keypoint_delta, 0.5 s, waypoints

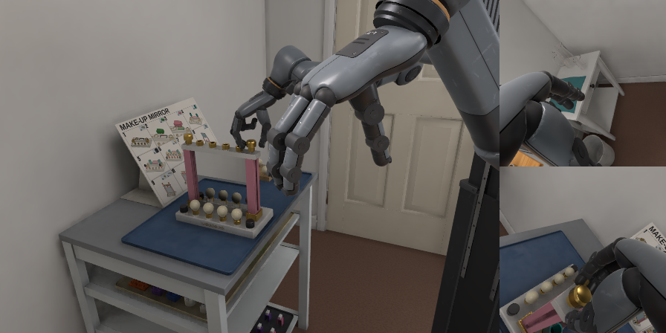R -6 310 910, 1 100 1, -100 1 6, 32, tips 17 23 124, 26 72 125, 6 70 125, -13 40 67. L 80 146 355, 0 100 0, 96 0 28, 96, tips 17 13 122, 29 -106 123, 6 -107 125, -18 -107 121. Camera 1346, -2 38 92, 100 4 0

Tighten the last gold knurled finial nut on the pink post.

R499500501477500539524500457t500500500i500499500m500501500r500500500 L499501499499500500499500500
